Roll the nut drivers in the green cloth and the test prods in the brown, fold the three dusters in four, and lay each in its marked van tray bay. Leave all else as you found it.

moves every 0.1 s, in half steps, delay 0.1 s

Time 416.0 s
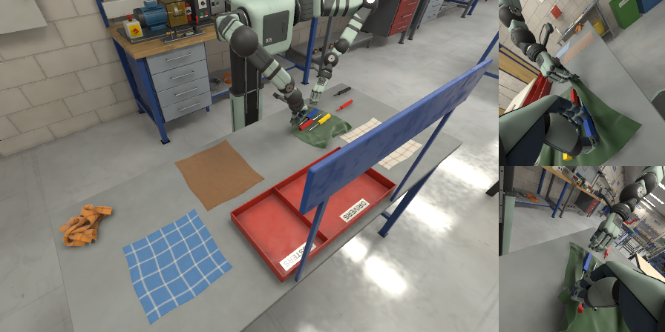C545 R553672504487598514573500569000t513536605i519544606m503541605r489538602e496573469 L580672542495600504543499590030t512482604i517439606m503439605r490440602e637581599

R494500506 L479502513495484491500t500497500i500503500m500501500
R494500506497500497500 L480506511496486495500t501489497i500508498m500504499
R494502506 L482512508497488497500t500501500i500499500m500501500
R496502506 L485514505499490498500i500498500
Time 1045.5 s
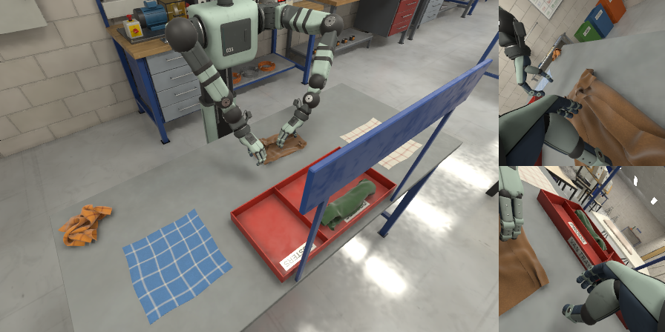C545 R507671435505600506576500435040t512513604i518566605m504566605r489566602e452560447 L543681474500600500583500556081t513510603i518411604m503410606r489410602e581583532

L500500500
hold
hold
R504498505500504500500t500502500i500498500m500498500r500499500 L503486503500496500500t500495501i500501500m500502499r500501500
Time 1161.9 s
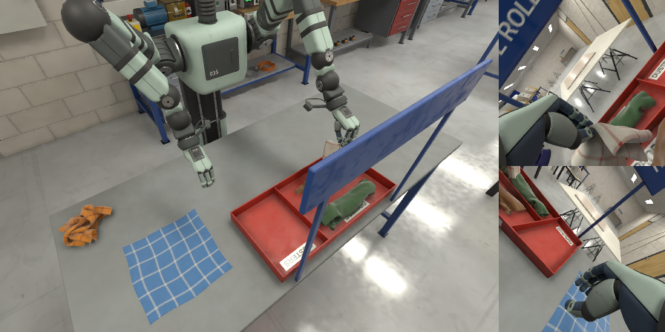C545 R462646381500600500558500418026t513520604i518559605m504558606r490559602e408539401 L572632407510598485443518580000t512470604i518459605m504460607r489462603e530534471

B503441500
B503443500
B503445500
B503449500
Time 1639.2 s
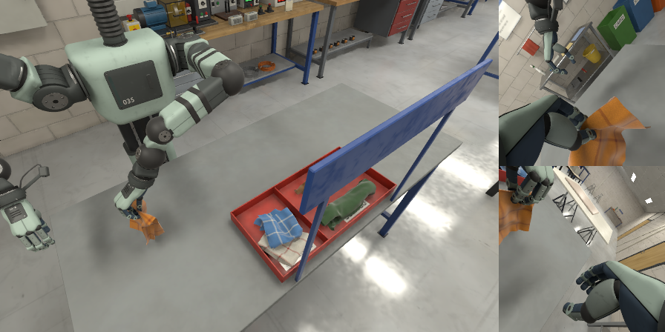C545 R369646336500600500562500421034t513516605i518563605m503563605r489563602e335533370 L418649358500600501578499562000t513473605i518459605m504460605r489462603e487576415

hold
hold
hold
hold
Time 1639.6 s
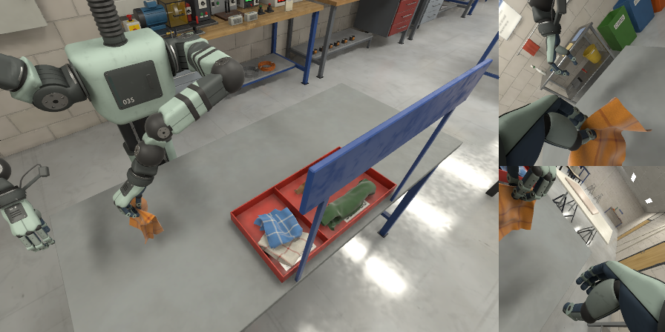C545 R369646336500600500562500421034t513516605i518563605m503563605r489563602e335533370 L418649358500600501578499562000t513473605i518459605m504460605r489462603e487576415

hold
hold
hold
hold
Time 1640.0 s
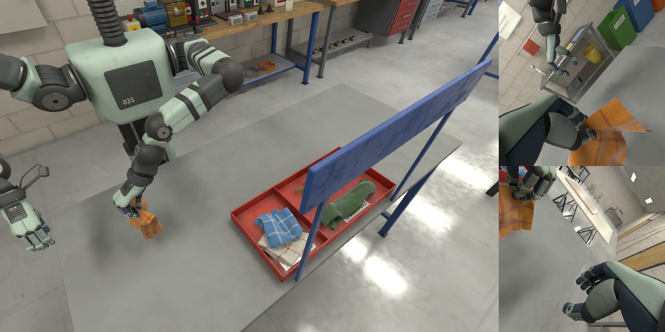C545 R369646336500600500562500421034t513516605i518563605m503563605r489563602e335533370 L418649358500600501578499562000t513473605i518459605m504460605r489462603e487576415

hold
hold
hold
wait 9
L516490510498490501500
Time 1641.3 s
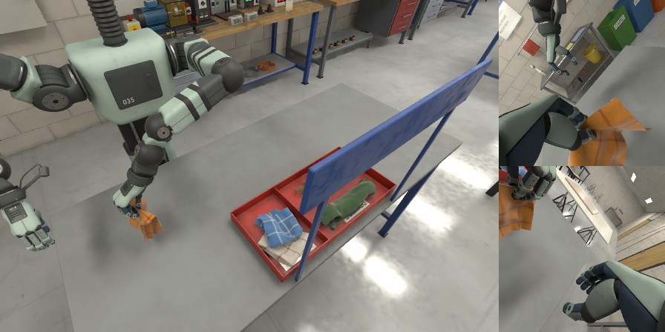C545 R369646336500600500562500421034t513516605i518563605m503563605r489563602e335533370 L418649358500600501578499562000t513473605i518459605m504460605r489462603e487576415

L531480517498480501500e532496521
L538478521498478501500
L538480521500478500500
L538478519500478500500
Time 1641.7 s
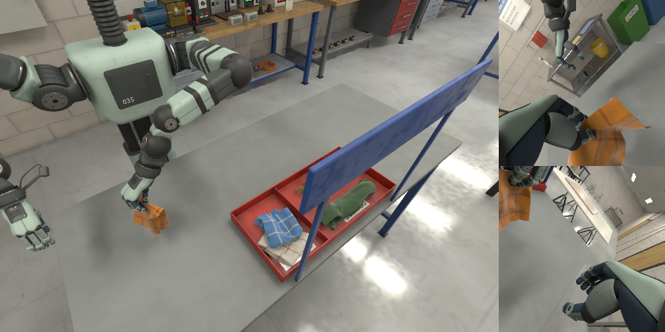C545 R369646336500600500562500421034t513516605i518563605m503563605r489563602e335533370 L426645362500600500567500574000t513473605i518459605m504460605r489462603e494574420

L538480519500478500500
L542486518500478500500
L550492517502478499500
L554494518502478499500
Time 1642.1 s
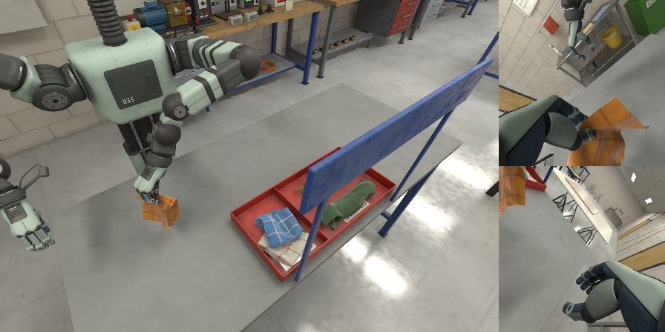C545 R368646336500600500562500421034t513516605i518563605m503563605r489563602e335533370 L435642365500600500554500584000t512473605i518459605m504460605r489462603e500571426

L554494518502478499500e529500531
L554494518502476499500t504470486
L552494517502476499500
L552494517501478497500
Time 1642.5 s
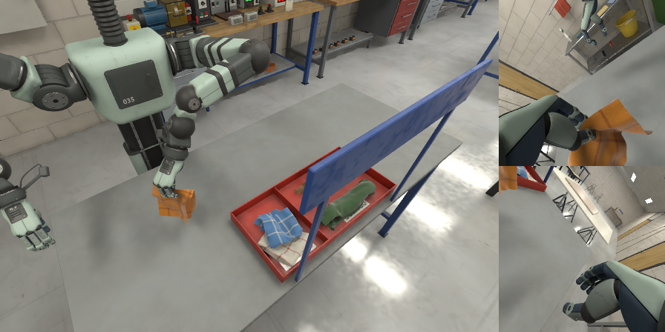C545 R369646336500600500562500421034t513516605i518563605m503563605r489563602e335533370 L445641368500600501540499591000t512473605i518460605m504460605r489462603e504570432

L552494517501478497500
L554494518500478500500
L554494518500476500500
L554496518502476499500
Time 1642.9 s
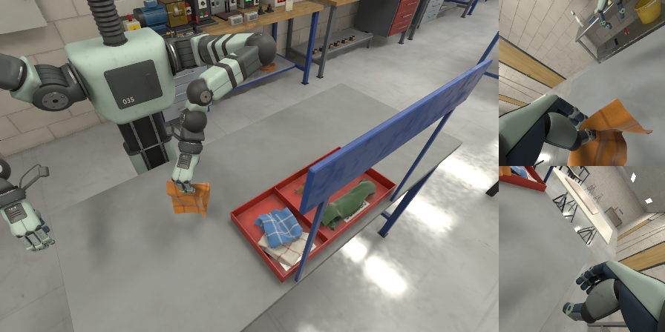C545 R369646336500600500562500421034t513516605i518563605m503563605r489563602e335533370 L457640371500600501524499597000t512473605i518460605m504460605r489462603e509568439

L552494517502478499500e515502527
L551494515502478499500
L552494517502478499500
L551496515502478499500
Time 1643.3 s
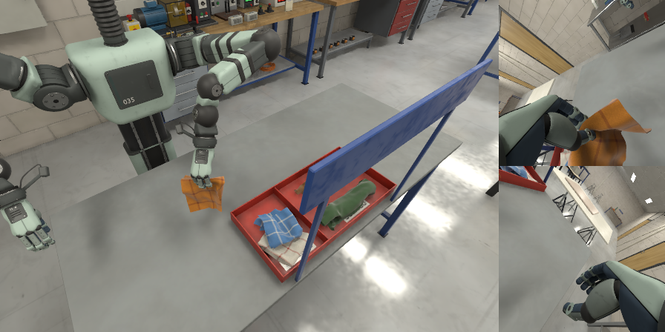C545 R369646336500600500562500421034t513516605i518563605m503563605r489563602e335533370 L468639375500600503507497600000t512473605i518460605m504460605r489462603e512568445

L549500514500476500500
L548500512500476500500
L548500512503478501500
L548500512503478501500
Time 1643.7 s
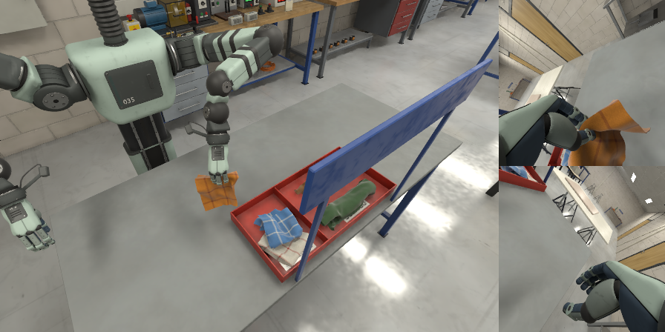C545 R369646336500600500562500421034t513516605i518563605m503563605r489563602e335533370 L479639377499600504490496599000t511473605i518460605m504460605r489462603e515567451

L546502512502478499500
L546500512502478499500
L548500512502478499500e507506515
L548500512502478499500e509512516
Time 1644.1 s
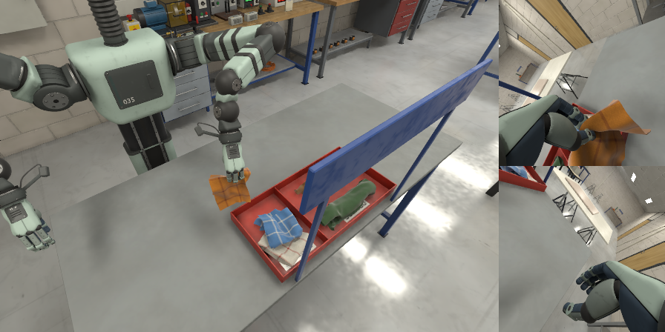C545 R369646336500600500562500421034t513516605i518563605m503563605r489563602e335533370 L489639379498600505473495596000t511473605i518460605m504460605r489462603e516567455

L548500512501476502500e507508517
L546502512501478502500
L547500514502478499500
L547500514502478499500i497516492
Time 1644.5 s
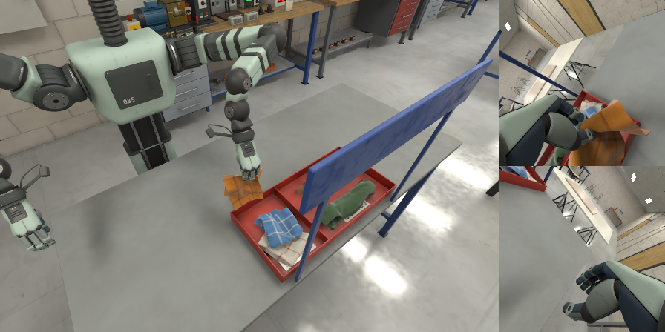C545 R369646336500600500562500421034t513516605i518563605m503563605r489563602e335533370 L501639382496600506456493589000t511473605i518460605m504460605r489462603e518568459

L545500510502478499500
L546500512502478499500
L544500513502478499500t505469486i497517491m500510495
L526500508501486502500
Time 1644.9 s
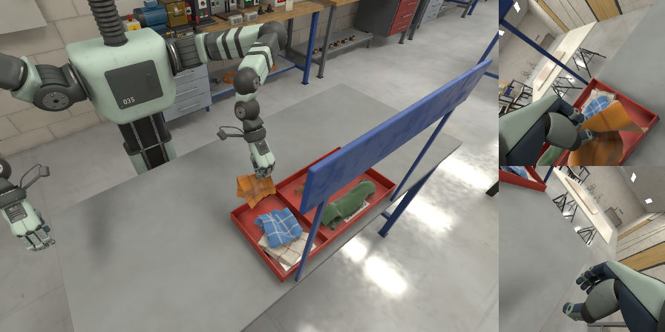C545 R369646336500600500562500421034t513516605i518563605m503563605r489563602e335533370 L510640384496600506443492582000t511473605i518460605m504460605r489462603e518568460

hold
L501498502
hold
hold
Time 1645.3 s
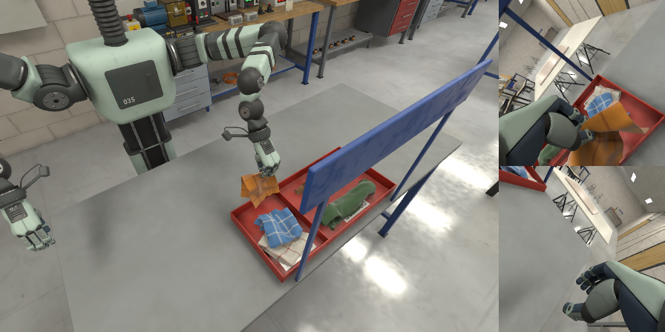C545 R369646336500600500562500421034t513516605i518563605m503563605r489563602e335533370 L512640385494600506440491579000t510473605i518460605m504460606r489462603e518568461

hold
hold
hold
hold
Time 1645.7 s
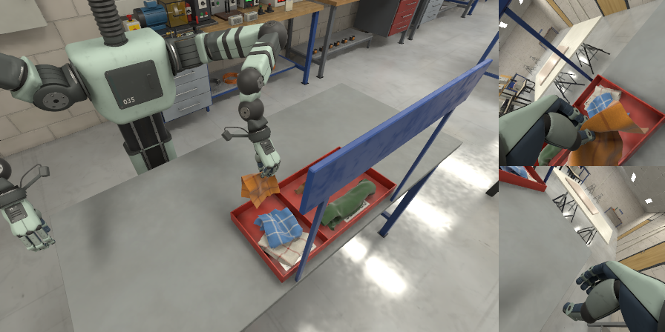C545 R369646336500600500562500421034t513516605i518563605m503563605r489563602e335533370 L512640384494600506440492579000t510473605i518460605m504460606r489462603e518568461

hold
hold
L499500503
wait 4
L497510503
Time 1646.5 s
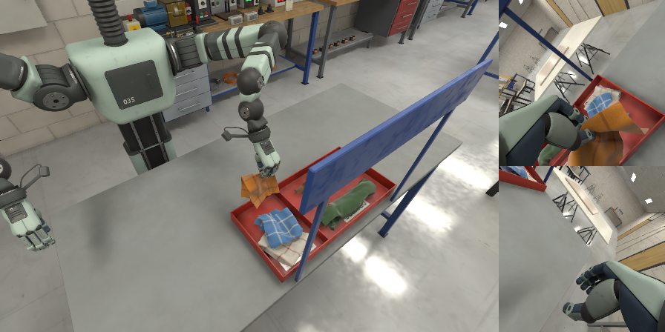C545 R369646336500600500562500421034t513516605i518563605m503563605r489563602e335533370 L512640384494600506440492579000t510473605i518460605m504460606r489462603e518568461

L495520504503500501500
L494526502505502503500
L494526502505502503500
L495526504505500503500
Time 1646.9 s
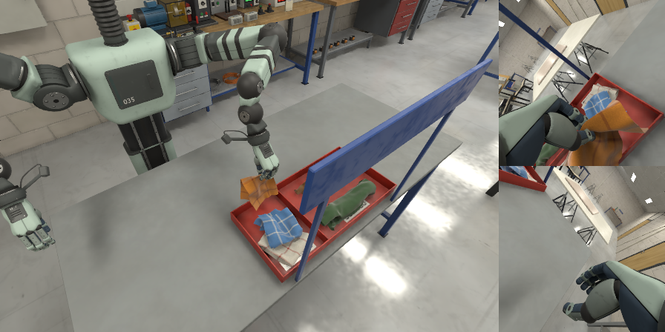C545 R369646336500600500562500421034t513516605i518563605m503563605r489563602e335533370 L511644384493599509441489580000t511473605i518460605m504460606r489462603e518570459

L495524504
L497526503503500501500
L499528503
L499526503501500502500
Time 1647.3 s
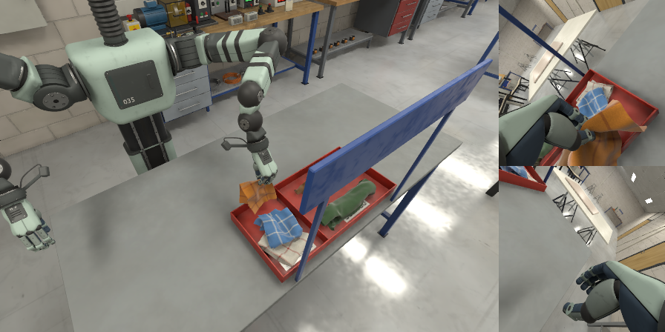C545 R369646336500600500562500421034t513516605i518563605m503563605r489563602e335533370 L510650385492599512441486579000t511473605i518460605m504460606r489462603e518572457

L499526503501500502500e502524493
L503522501503500501500e501518496
L506516498
L504512494501500502500
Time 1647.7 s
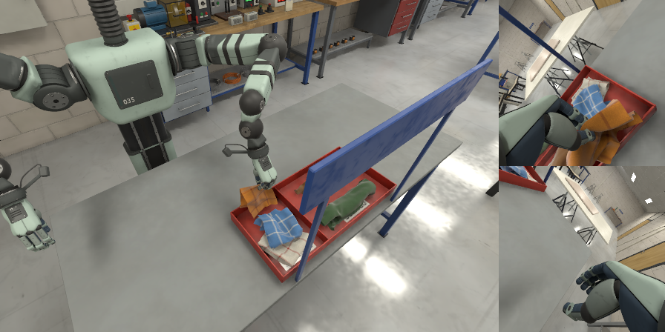C545 R369646336500600500562500421034t513516605i518563605m503563605r489563602e335533370 L511656385491599513441484579000t511473605i518460605m504460606r489462603e518575456

L504514494
L507516489503500501500
L512516484
L515514481
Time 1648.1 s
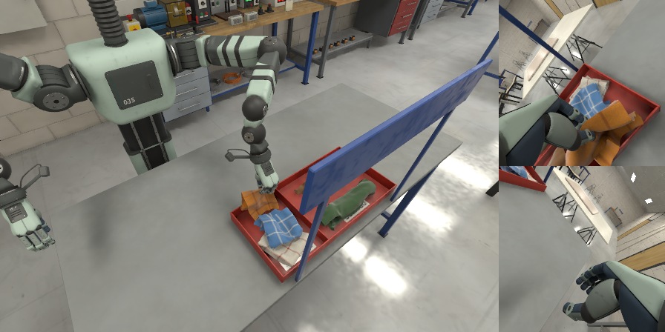C545 R369646336500600500562500421034t513516605i518563605m503563605r489563602e335533371 L512659383490598514441483579000t511473605i518460605m504460606r489462603e518577454

L515514481501500502500
L515514482
L515512482503500501500
L515510482503500501500
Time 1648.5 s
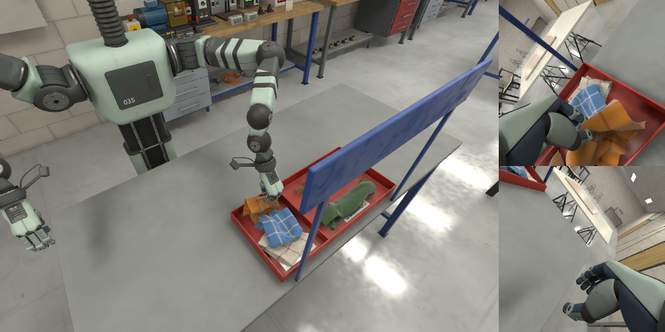C545 R369646336500600500562500421034t513516605i518563605m503563605r489563602e335533370 L515662378489598515441481579000t510473605i518460605m504460606r489462603e516579450

L513512483503500501500
L513512481
L513512481501500502500
L515510482503500501500
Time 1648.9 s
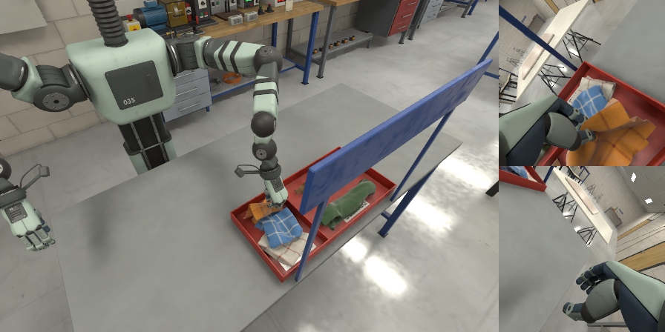C545 R369646336500600500562500421034t513516605i518563605m503563605r489563602e335533370 L518665374488598517442479578000t510473605i518460605m504460606r489462603e514580445

L513510483503500501500
L513510483
L512512486503500501500
L514512485503500501500
